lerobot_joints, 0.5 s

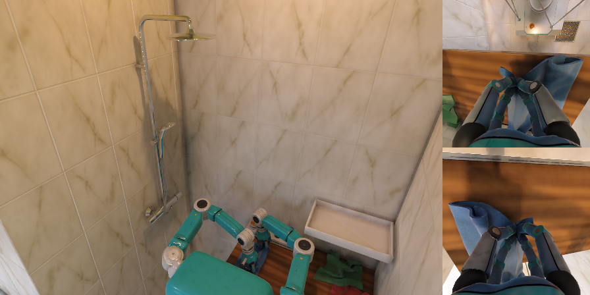R joints 99 24 -74 76 -88 102 27, 484 -44 78, 0 -20 -98, -71 -69 14, 6, tips 0 -9 124, 12 0 124, 0 11 123, -11 0 124. L joints 103 30 -75 116 -84 73 -118, 311 -39 80, 0 -22 -98, -70 69 -16, 5, tips 0 7 124, 8 0 124, 0 -12 124, -14 0 121. Torso joints 332. Base. Camera -615 -357 1357, 77 42 -49, 47 -88 0
{"right_j1.pos": 98.8, "right_j2.pos": 23.7, "right_j3.pos": -73.9, "right_j4.pos": 76.1, "right_j5.pos": -87.5, "right_j6.pos": 101.9, "right_j7.pos": 27.1, "right_grip.pos": 5, "right_thumb_x.pos": 0.0, "right_thumb_y.pos": -9.1, "right_thumb_z.pos": 123.9, "right_index_x.pos": 11.6, "right_index_y.pos": 0.0, "right_index_z.pos": 123.9, "right_middle_x.pos": 0.0, "right_middle_y.pos": 10.6, "right_middle_z.pos": 123.5, "right_ring_x.pos": -10.8, "right_ring_y.pos": 0.0, "right_ring_z.pos": 123.8, "left_j1.pos": 102.5, "left_j2.pos": 29.7, "left_j3.pos": -75.2, "left_j4.pos": 116.0, "left_j5.pos": -84.4, "left_j6.pos": 72.7, "left_j7.pos": -117.6, "left_grip.pos": 4, "left_thumb_x.pos": 0.0, "left_thumb_y.pos": 6.6, "left_thumb_z.pos": 124.5, "left_index_x.pos": 7.9, "left_index_y.pos": 0.0, "left_index_z.pos": 123.7, "left_middle_x.pos": 0.0, "left_middle_y.pos": -11.9, "left_middle_z.pos": 124.0, "left_ring_x.pos": -13.8, "left_ring_y.pos": 0.0, "left_ring_z.pos": 121.2, "t1.pos": 331.8, "forward.pos": 0.0, "left.pos": 0.0, "turn_left.pos": 0.0}

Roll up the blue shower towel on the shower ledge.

{"right_j1.pos": 115.5, "right_j2.pos": 19.5, "right_j3.pos": -87.0, "right_j4.pos": 65.7, "right_j5.pos": -73.0, "right_j6.pos": 103.8, "right_j7.pos": 21.9, "right_grip.pos": 0, "right_thumb_x.pos": 0.0, "right_thumb_y.pos": 7.5, "right_thumb_z.pos": 114.3, "right_index_x.pos": -9.7, "right_index_y.pos": 0.0, "right_index_z.pos": 109.9, "right_middle_x.pos": 0.0, "right_middle_y.pos": -10.1, "right_middle_z.pos": 110.5, "right_ring_x.pos": 12.2, "right_ring_y.pos": 0.0, "right_ring_z.pos": 109.5, "left_j1.pos": 104.2, "left_j2.pos": 37.9, "left_j3.pos": -66.4, "left_j4.pos": 120.7, "left_j5.pos": -78.2, "left_j6.pos": 71.8, "left_j7.pos": -118.5, "left_grip.pos": 0, "left_thumb_x.pos": 0.0, "left_thumb_y.pos": -10.7, "left_thumb_z.pos": 113.9, "left_index_x.pos": -13.5, "left_index_y.pos": 0.0, "left_index_z.pos": 109.8, "left_middle_x.pos": 0.0, "left_middle_y.pos": 10.1, "left_middle_z.pos": 110.3, "left_ring_x.pos": 1.5, "left_ring_y.pos": 0.0, "left_ring_z.pos": 112.1, "t1.pos": 329.9, "forward.pos": 0.0, "left.pos": 0.0, "turn_left.pos": 0.0}
